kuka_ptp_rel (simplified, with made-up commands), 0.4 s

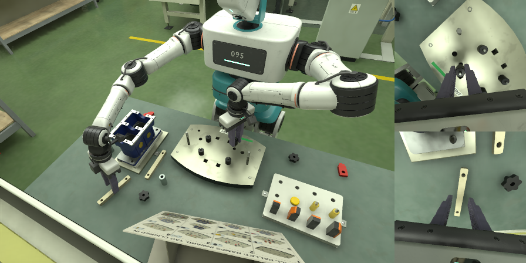R joints 82 23 -88 42 -100 74 -150, 681 -275 45, 20 -4 -98, 18 98 0, 42. L joints 109 25 -111 129 -84 70 -15, 295 74 97, 0 1 -100, 91 -42 -1, 23. Torso joints 347. Base. Camera 818 276 796, -53 -39 -75, -51 85 -8

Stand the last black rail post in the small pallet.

R: PTP_REL {A1 -0.02, A2 -0.16, A3 0.00, A4 -0.28, A5 0.02, A6 -0.01, A7 -0.13}
L: PTP_REL {A1 -0.98, A2 -0.39, A3 -0.87, A4 -0.20, A5 -1.47, A6 -0.61, A7 0.46}
L: GRIP(0.9)
